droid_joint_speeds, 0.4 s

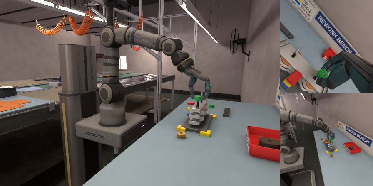R joints 10 -5 3 111 8 37 -11, 485 -25 122, 2 0 -100, 100 0 2, 20, tips 13 18 105, 18 50 105, 4 50 106. Torso joints 424. Base. Camera 582 -698 258, -45 87 -19, 89 46 0

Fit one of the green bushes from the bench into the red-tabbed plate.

[-0.01, 0.04, 0.00, 0.12, 0.02, -0.16, -0.03, 0.93, 0.000, 0.000, 0.000, 0.000, 0.000, 0.000, 0.000, 0.000, 0.000, 0.000, 0.000, 0.000, 0.000]
